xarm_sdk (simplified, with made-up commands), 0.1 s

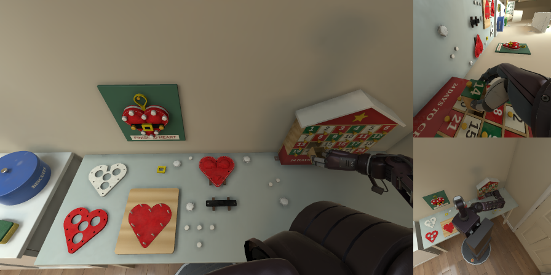R 255 -569 945, 64 -30 -70, 43 90 0, 41, tips 12 13 104, 20 66 106, 5 66 105, -9 36 47, -18 35 43. Base. Head -26 52. Camera 117 -38 1522, 56 -27 -78, -44 -90 0
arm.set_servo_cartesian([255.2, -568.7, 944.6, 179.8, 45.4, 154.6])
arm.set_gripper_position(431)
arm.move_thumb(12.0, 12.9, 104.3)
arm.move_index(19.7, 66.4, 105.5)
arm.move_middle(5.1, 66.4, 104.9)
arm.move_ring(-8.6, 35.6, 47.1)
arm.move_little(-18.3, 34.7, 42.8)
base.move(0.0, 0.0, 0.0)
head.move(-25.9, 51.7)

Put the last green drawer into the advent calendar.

arm.set_servo_cartesian([262.3, -573.9, 944.8, 180.1, 45.3, 154.6])
arm.set_gripper_position(277)
arm.move_thumb(13.8, 31.1, 101.2)
arm.move_index(19.1, 56.1, 104.1)
arm.move_middle(4.6, 57.2, 102.8)
arm.move_ring(-8.7, 36.1, 46.5)
arm.move_little(-18.0, 34.7, 42.7)
base.move(-0.1, -0.1, 0.0)
head.move(-25.7, 51.6)
